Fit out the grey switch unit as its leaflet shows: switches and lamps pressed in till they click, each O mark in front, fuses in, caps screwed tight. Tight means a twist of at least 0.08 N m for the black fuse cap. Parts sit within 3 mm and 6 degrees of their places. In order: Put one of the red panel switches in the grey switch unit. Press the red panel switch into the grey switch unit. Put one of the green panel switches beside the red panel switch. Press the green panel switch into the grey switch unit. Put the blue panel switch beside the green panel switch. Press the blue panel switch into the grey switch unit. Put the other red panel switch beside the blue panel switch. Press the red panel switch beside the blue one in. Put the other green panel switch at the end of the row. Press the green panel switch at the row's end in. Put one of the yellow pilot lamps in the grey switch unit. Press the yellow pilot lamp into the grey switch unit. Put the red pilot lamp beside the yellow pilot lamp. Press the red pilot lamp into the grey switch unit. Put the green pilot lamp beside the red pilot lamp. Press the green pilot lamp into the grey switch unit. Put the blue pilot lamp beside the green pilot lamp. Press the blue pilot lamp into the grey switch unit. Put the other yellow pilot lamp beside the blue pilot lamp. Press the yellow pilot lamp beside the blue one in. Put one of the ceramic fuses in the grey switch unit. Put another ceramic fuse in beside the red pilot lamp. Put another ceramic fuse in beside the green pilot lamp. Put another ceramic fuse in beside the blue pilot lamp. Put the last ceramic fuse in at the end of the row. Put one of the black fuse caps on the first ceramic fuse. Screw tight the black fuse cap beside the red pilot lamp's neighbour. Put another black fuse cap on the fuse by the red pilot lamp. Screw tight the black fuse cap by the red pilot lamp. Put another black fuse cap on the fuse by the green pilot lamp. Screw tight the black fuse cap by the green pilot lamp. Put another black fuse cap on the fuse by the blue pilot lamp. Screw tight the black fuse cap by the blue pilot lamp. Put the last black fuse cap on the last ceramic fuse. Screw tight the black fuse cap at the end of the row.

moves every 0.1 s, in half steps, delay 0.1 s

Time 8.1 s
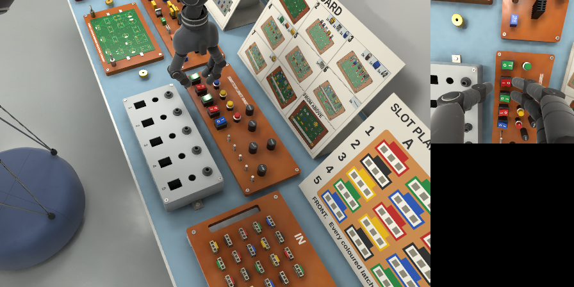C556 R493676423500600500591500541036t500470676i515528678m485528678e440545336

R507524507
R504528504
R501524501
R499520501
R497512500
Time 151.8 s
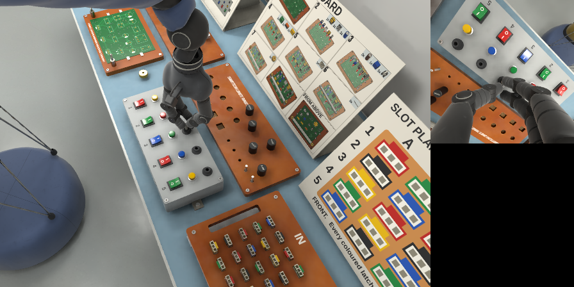C556 R488674386495600498412496548000t500490676i515509678m485506677e421531321

R499506501i500497499
Rt500501500i500499500
Rt500499500i500501500m500501500
Rt500498500i500502500m500503500
Rt500496500i500503500m500504500
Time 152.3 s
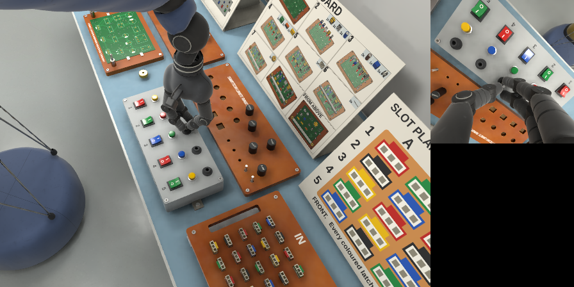C556 R488675386494600498412496548000t500489677i515510678m485507677e422532321

Rt500495500i500504500m500505500
Rt500494500i500506500m500508501
hold
Rt500497500
Rm500502500
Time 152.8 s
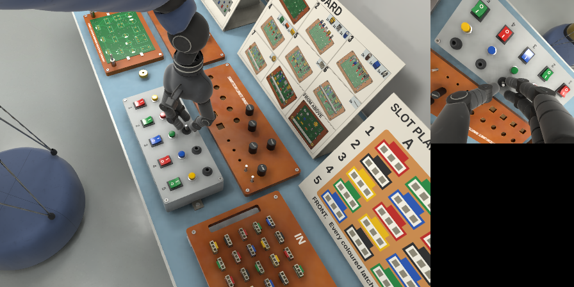C556 R488675386495600498412496548011t500482677i515516678m485515678e422532321

Rm500501500
Rm500501500
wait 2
R497486500
R501476499500498500500
R518470487500490500500
R537470473500480500500
R559478458500464500500
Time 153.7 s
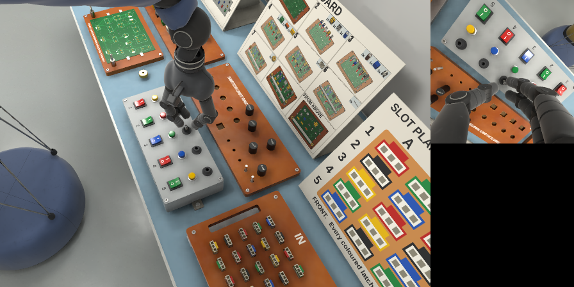C556 R491671384495600498410496543013t500482677i515517678m485517678e420529322

R574488451499448501500
R580496445499442501500e530516525
R581496447499440499500e532524518
R576504444500442497500e531518529
R571508451499446499500e534520529
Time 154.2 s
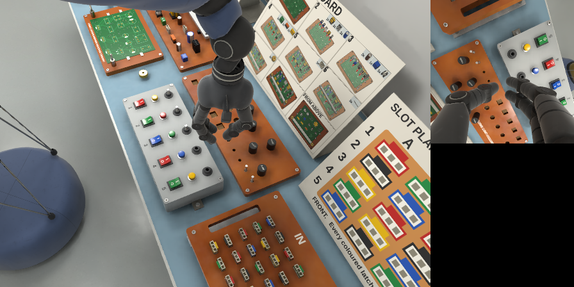C556 R509669372494600496400494501013t500482677i515517678m485517678e425530327

R552518465499460499500e535538509
R533526477499476499500e531538502
R515526487
R503518497499496499500
R497512503
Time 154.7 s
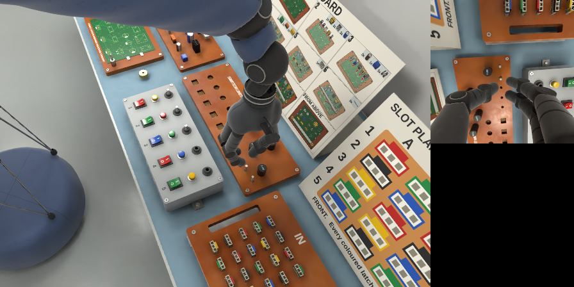C556 R522675363495600494405494471013t500482677i515517678m485517678e431536331

R497506503
R497502500
R497500500
hold
hold
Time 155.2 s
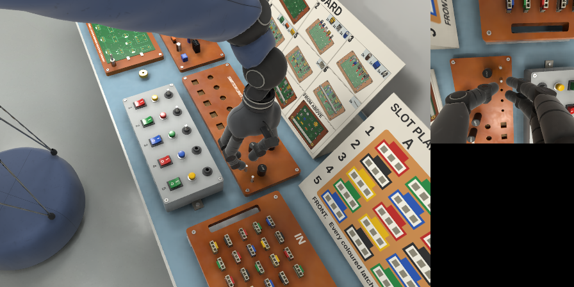C556 R522678363496600493405494470013t500482677i515517678m485517678e432537331

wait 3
R499504501
R501512501
R501518501
R499520501
R497518500
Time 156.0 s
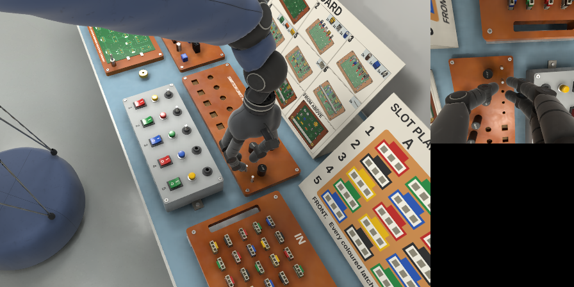C556 R523681363495600493405494470013t500482677i515517678m485517678e434538332

R497512500
R497508500
hold
R497500500
Rt500504500i500495500m500495500
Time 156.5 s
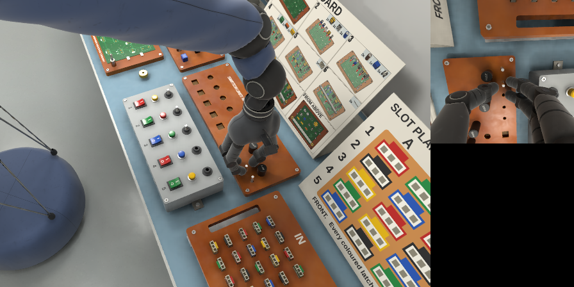C556 R523685363496600493405494470013t500482677i515517678m485517678e435541332

Rt500505500i500494500
Rt500505500i500494500m500495500
Rt500505500i500494500m500494500
Rt500505500i500495500m500494500
R497496503t500505500
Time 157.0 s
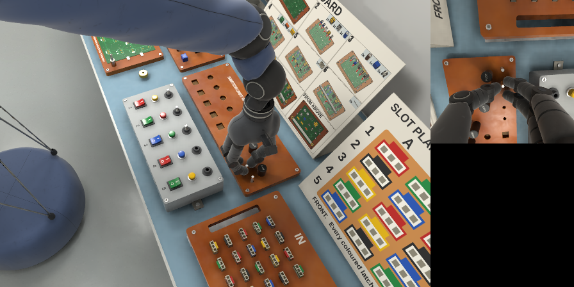C556 R523685363496600493405494470001t500487677i515510679m485511678e435541332

Rt500502499i500497498m500499499
Rt500502498i500496497m500499498
Rt500504498i500493497m500497499
R497494500
R497482500i500494499
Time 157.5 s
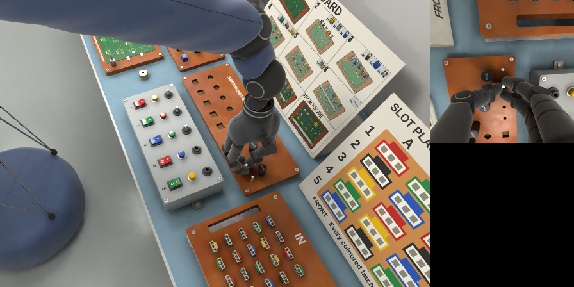C556 R523685363496600493405494470000t500490676i515508678m485506677e435541332

R496468501
R494442502499504499500
R486422505499508501500
R459418514499516501500
R432430523500524500500
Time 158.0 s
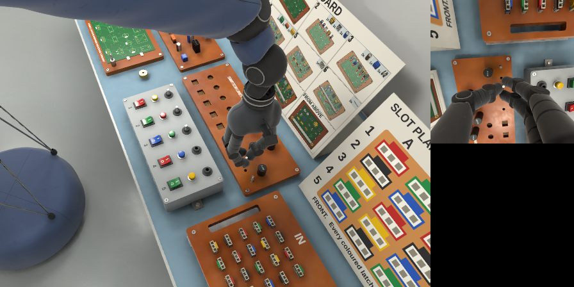C556 R521672363495600493404494474000t500490676i515508679m485505677e428533330

R409456527500526500500
R400482529500526503500
R408500528500522503500
R425510524500518503500
R451516517500510503500
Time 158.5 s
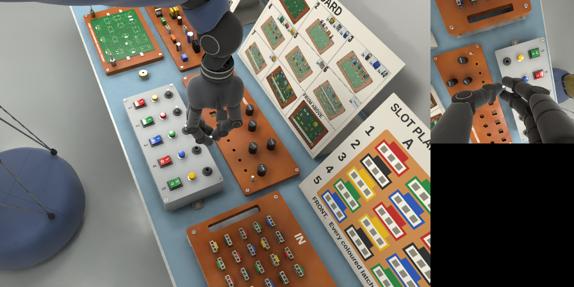C556 R500665370495600494400495494000t500490676i515508679m485505677e419529320

R474518510
R488516505
R496510501
R497504500
R497500500
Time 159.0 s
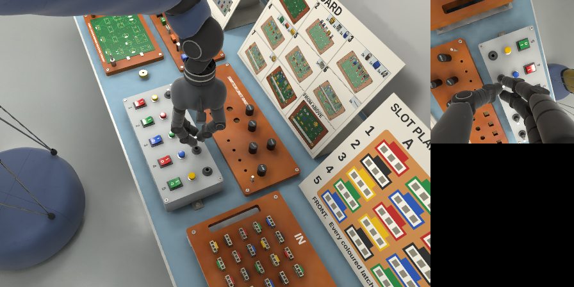C556 R494669372494600494400494499000t500490676i515508679m485505677e419532317

R496498501
hold
hold
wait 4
R500500500503502503500
R501504499504502507500
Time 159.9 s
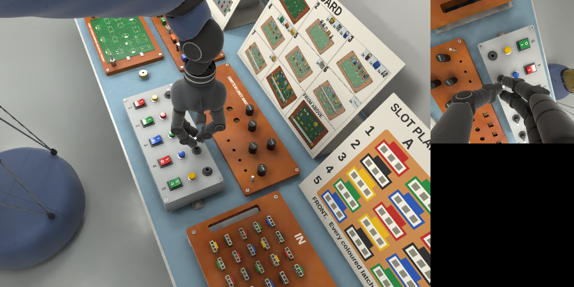C556 R494670372493600494400493499000t500490676i515508679m485505677e419532317

R500506497502500506500
R497506500
R496506501
R496506501
hold
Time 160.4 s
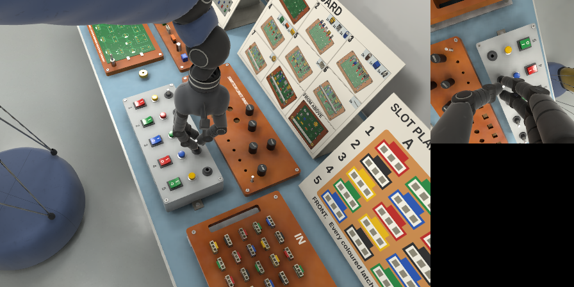C556 R494672372490599496401490499000t500490676i515508679m485505677e421534317

R499500501
hold
hold
hold
hold
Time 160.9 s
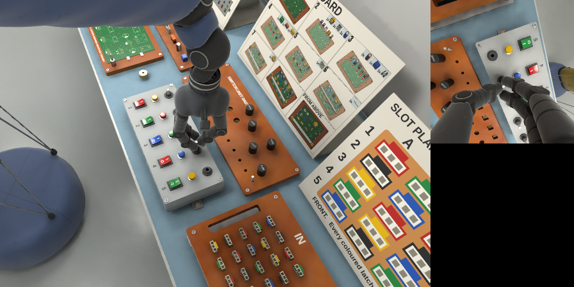C556 R494673372490599496401490499000t500490676i515508679m485505677e421534317

hold
R496502501
R496506501
R497506500
R497504500t500503499i500495498
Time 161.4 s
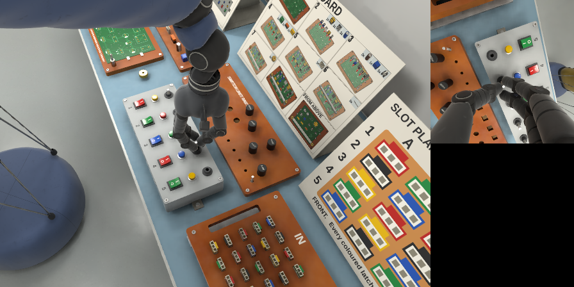C556 R494674372490599496401490499000t500490676i515508679m485505677e422535317

Rt500501500i500498500
Rt500499500i500501500m500501500
Rt500498500i500502500m500503500
Rt500497499i500503499m500504500
Rt500496499i500504499m500505500
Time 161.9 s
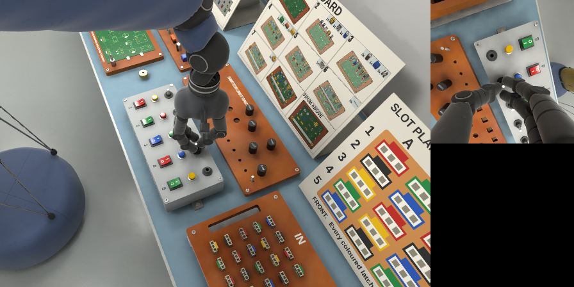C556 R494675372490599496401490499000t500488677i515510679m485506677e422535317

Rt500493500i500508499m500509500
Rt500495501m500508501
Ri500504500m500506501
hold
hold
